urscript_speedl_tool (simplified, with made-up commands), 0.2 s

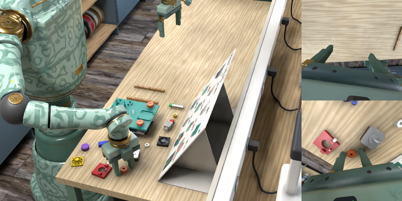R -153 1040 989, 0 100 0, 82 0 57, 42. L 26 904 1659, 1 100 0, -60 0 -80, 110. Base. Camera 1055, -4 61 79, 100 6 0

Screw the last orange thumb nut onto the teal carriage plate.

right: speedl(in_tool([0.001, -0.003, -0.001, 0.00, 0.00, 0.00]), a=5)
right: rq_move(211)
left: speedl(in_tool([0.000, 0.000, 0.000, 0.00, 0.00, 0.00]), a=5)
left: rq_move(0)
set_base([0.000, 0.000, 0.00])
